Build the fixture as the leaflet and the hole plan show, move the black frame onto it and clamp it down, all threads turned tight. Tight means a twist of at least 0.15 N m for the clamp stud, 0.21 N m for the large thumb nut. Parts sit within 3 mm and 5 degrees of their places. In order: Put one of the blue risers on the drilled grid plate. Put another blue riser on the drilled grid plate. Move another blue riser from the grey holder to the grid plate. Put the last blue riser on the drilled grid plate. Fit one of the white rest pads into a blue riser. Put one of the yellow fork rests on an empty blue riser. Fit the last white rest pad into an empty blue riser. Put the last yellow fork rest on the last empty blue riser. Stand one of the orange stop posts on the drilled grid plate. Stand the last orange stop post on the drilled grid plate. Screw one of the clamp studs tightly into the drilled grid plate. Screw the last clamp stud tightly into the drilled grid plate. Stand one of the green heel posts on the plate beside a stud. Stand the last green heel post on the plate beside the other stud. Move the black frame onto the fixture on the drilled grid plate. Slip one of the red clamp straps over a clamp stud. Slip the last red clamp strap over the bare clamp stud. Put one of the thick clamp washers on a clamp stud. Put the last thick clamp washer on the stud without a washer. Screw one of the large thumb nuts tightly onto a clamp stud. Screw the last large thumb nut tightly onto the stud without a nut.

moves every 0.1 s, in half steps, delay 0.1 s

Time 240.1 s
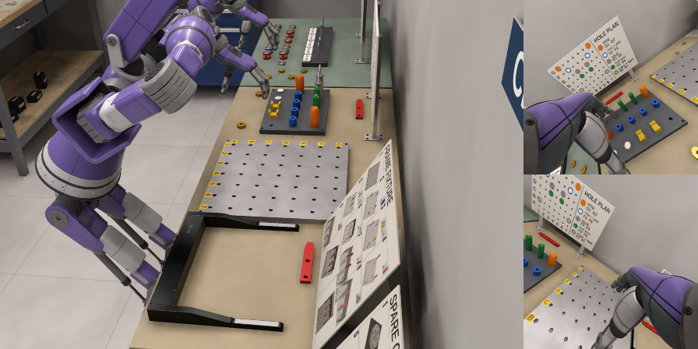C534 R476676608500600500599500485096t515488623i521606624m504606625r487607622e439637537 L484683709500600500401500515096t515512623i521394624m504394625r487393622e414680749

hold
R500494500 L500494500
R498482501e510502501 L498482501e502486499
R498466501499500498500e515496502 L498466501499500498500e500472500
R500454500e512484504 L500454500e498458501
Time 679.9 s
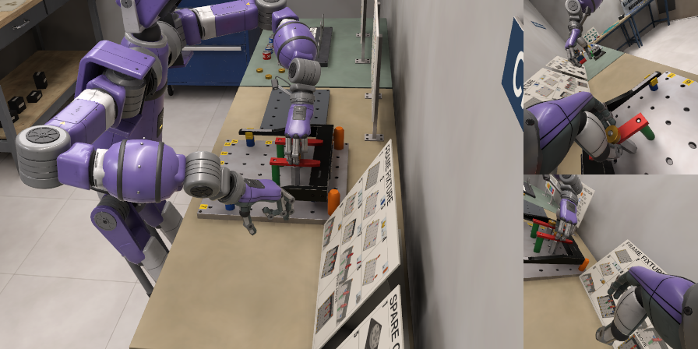C534 R490696490515598508588483545062t515508624i523585625m506585626r490541566e391640473 L508711579500600500518500598035t515478625i523429625m506429625r490460566e497640670

hold
hold
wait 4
Lt500494500i500504500m500505500
hold
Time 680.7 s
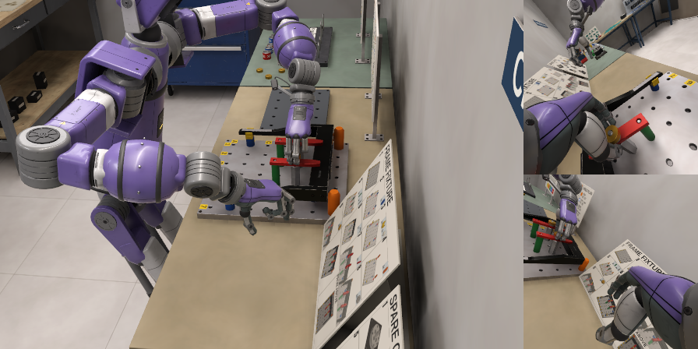C534 R490696490515598508588483545062t515508624i523585625m506585626r490541566e391640473 L509711579500600500518500598035t515478625i523429625m506429625r490460566e497640670

L500502500500502500500i500504500m500505500
Lt500495500i500504500m500505500
L500500500500506500500t500500499i500505500m501500500
L500500500500512500500t500494498i500502499m500503498
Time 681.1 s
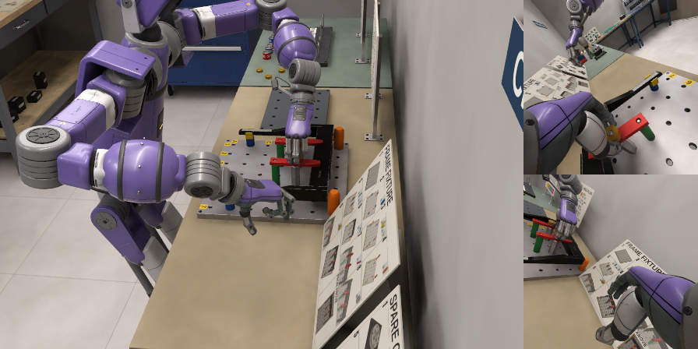C534 R490696490515598508588483545062t515508624i523585625m506585626r490541566e391640473 L509711579500600500519500598025t515473625i523433626m506434626r490460566e497641670

L501502502500522500500t501481494i499508497m500508496r500500498
L501500502500532500500t503471490i498512496m499514494r500500497
L500498500500536500500t501477493i499510497m500511496
L499498498500538500500i499512497m500512496r500500497e507512477
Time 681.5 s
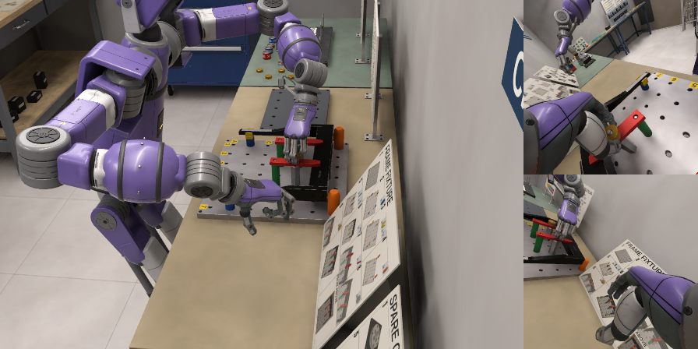C534 R491696490515598508588483545062t515508624i523585625m506585626r490541566e391640473 L509711579500600500537500593022t517471624i523433625m506434625r490460564e498644668

L497500499500538500500t499475491i499514496m500513495r500500497
L497500499500538500500t498472489i498515496m500513495
L498500501500538500500t497470488i498515495m500514494r500500497
L498500501500538500500t496470488m500513494
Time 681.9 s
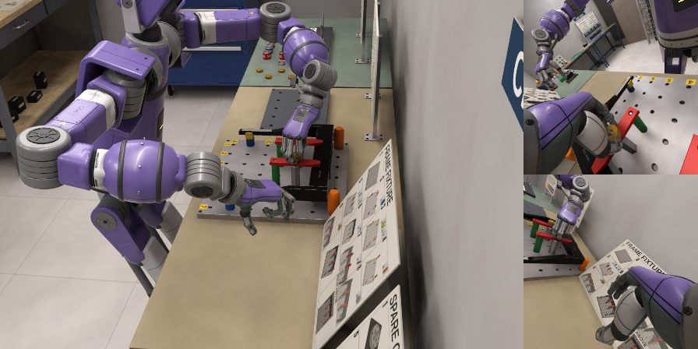C534 R491696490515598508588483545062t515508624i523585625m506585626r490541566e391640473 L509711579500600499561500579021t520471624i524434625m505436625r490460560e499647663

L498500501502536499500r500499497
L497500502503538501500e506500464
L498500501500538500500t494471488
L499500498500538500500t493471488r500499499
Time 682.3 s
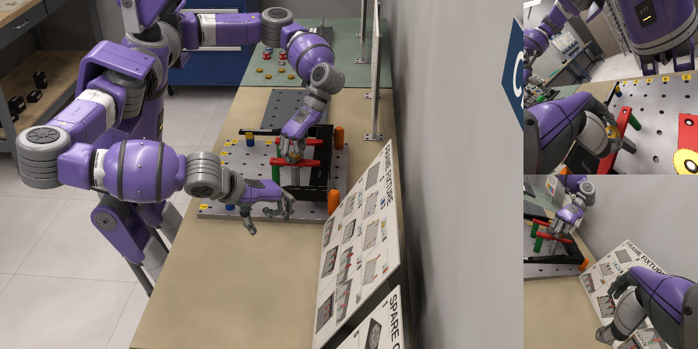C534 R490696490515598508588483545062t515508624i523585625m506585626r490541566e391640473 L509711579500600500581500559020t521470624i524435625m504436625r490459557e501649657

L499500498500538500500
L501498497502538499500t490472488i498512496m502514494r500499499
L502500496502536499500
L503500493500530500500e502494466
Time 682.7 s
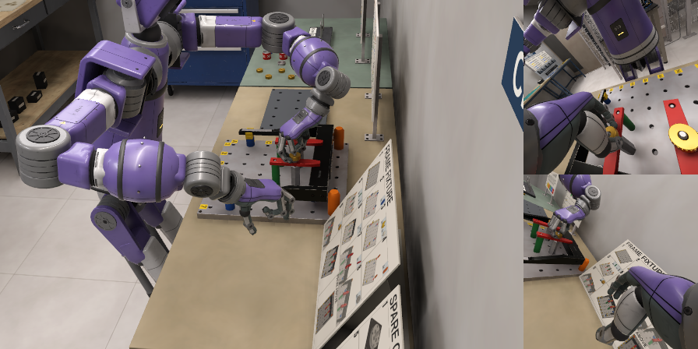C534 R490696490515599508588483545062t515508624i523585625m506585626r490541566e391640473 L508711580500600500594500535018t522469624i524438624m505434625r490458556e501650649

L503498493499518498500t488473489r499499499
hold
Lt487474489i498508498m499517493
hold
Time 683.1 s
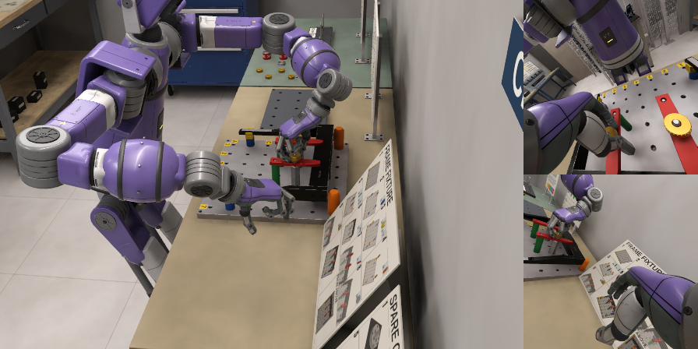C534 R490696490515598508588483545062t515508624i523585625m506585626r490541566e391640473 L508711580500600500597500524017t522467623i523438624m506434625r489457555e502650645

Lt494481493i499506498m499513495
Lt496493498i500502499m500505498
Lt500501500i500500499m501500500
Lt499501500i500499500m501498500
Lt498502500i500499500m500498500
Lt498501500i500499500m500498500
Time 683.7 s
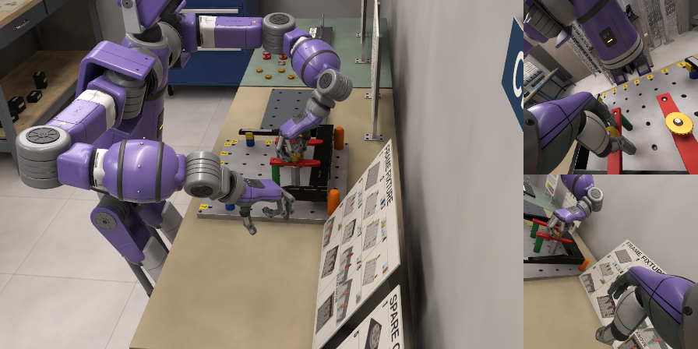C534 R490696490515598508588483545062t515508624i523585625m506585626r490541566e390640473 L508711579500600500597500524022t524470624i524436624m507432625r489457555e502650645

Lt496506500i500495500m500495500r500501502
Lt493514500i500486500m500490500r500501505
Lt491520500i500480500m500487500r500501506
Lt494514500i499487501m499492500r501501505
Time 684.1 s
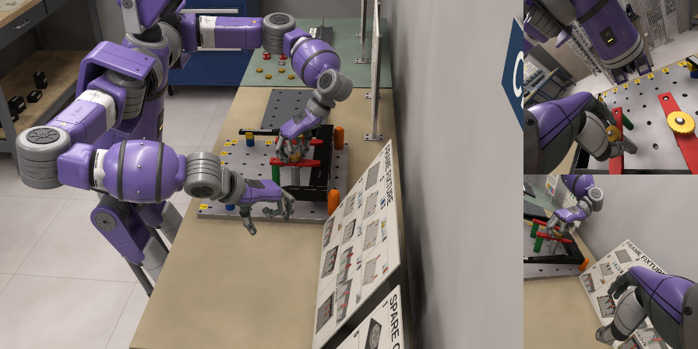C534 R490696490515598508588483545062t515508624i523585625m506585626r490541566e390640473 L509711579500600500597500524039t520479624i524426625m507425625r489458558e502650644

Lt497505500i499496501r501501505
Lr501501504
Li500502500r500501504
hold
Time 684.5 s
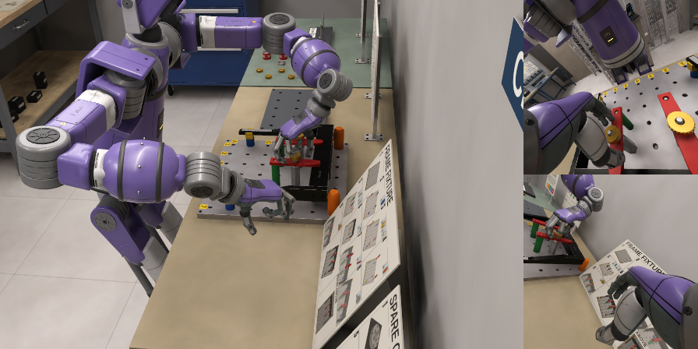C534 R490696490515598508588483545062t515508624i523585625m506585626r490541566e391640473 L509711579500600500597500524055t515489624i524418626m506419625r490459564e502650645

hold
hold
L500496500
L500484500
L499468503
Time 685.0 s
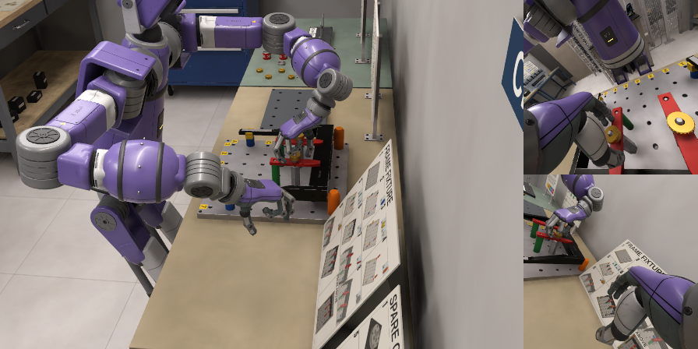C534 R490696490515598508588483545062t515508624i523585625m506585626r490541566e391640473 L509710579500600500597500524055t515488624i524419625m506419625r490460566e502649645

L495460515500494500500
L488460531500484500500
L479466557501478502500
L474470579501474502500e480476606
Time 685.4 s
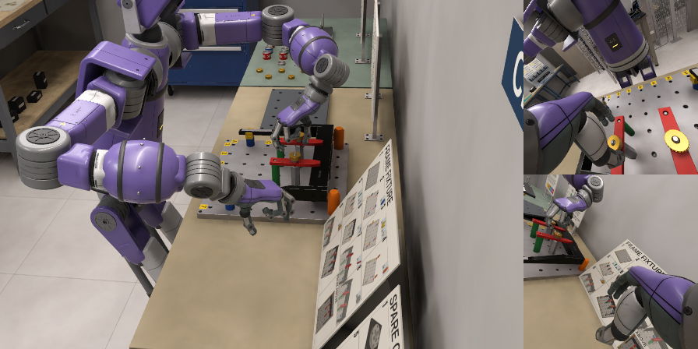C534 R490696490515598508588483545062t515508624i523585625m506585626r490541566e391640473 L507702583501600500595499532055t515488624i524419625m506419625r490460566e502646651

L471472590500472500500e469476618
L469474592498472501500e461482613
L469476592499472503500e451488612
L470474589501474502500e445488602
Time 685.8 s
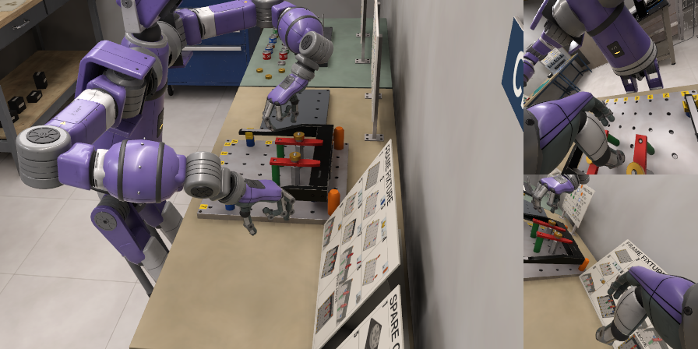C534 R490696490515598508588483545062t515508624i523585625m506585626r490541566e391640473 L500696603501600500586500551055t515488624i524419625m506419625r490460566e495641675

L470472589501474502500e436490595
L470476589501472502500e426496594
L470474589500472500500e418494585
L471476583501476502500
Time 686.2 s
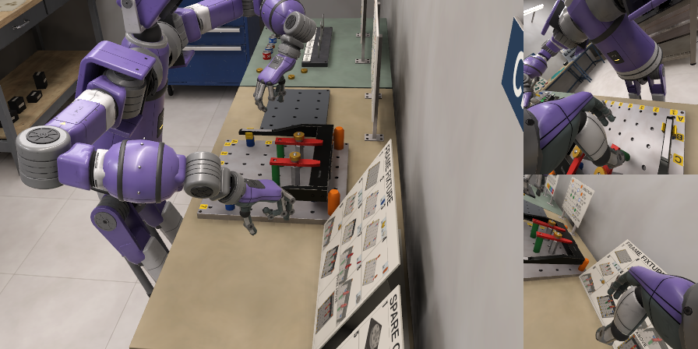C534 R490696490515598508588483545062t515508624i523585625m506585626r490541566e391640473 L494690622501600500574500568055t515488624i524419625m506419625r490460566e481639697

L477478570501480502500
L483486553501484502500
L491492527
L497498507501498502500
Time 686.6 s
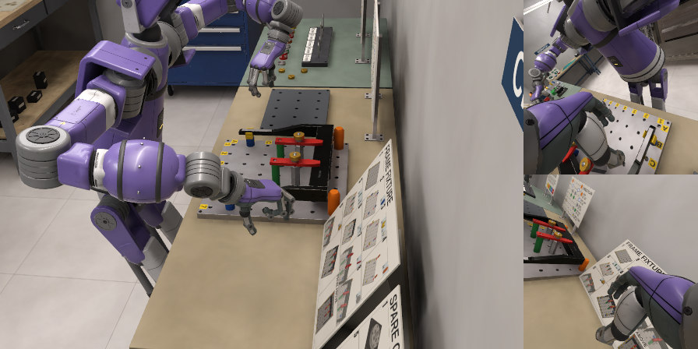C534 R490696490515598508588483545062t515508624i523585625m506585626r490541566e391640473 L489686636501600500563500577055t515488624i524419625m506419625r490460566e464640711

L500500500
hold
L500500500500500500500
hold
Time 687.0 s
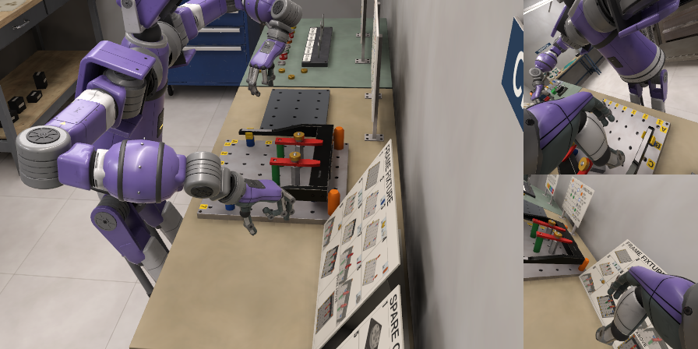C534 R491696490515598508588483545062t515508624i523585625m506585626r490541566e391640473 L488686636500600500563500578055t515488624i524419625m506419625r490460566e463640711

hold
hold
hold
hold
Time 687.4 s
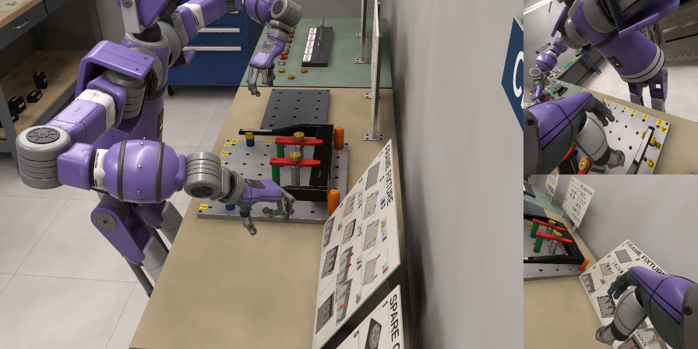C534 R490696490515598508588483545062t515508624i523585625m506585626r490541566e391640473 L488686636500600500563500578055t515488624i524419625m506419625r490460566e463640711

hold
hold
hold
hold
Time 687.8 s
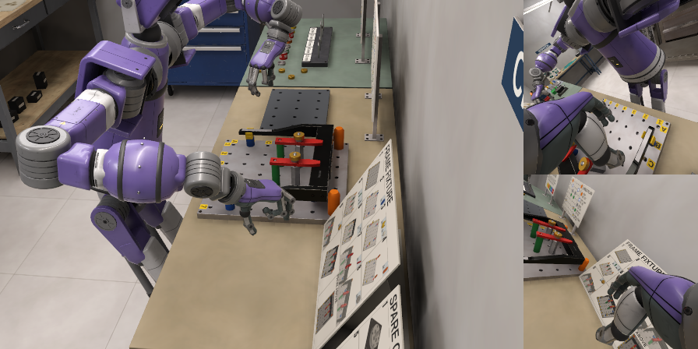C534 R490696490515598508588483545062t515508624i523585625m506585626r490541566e391640473 L488686636500600500563500578055t515488624i524419625m506419625r490460566e463640711

done
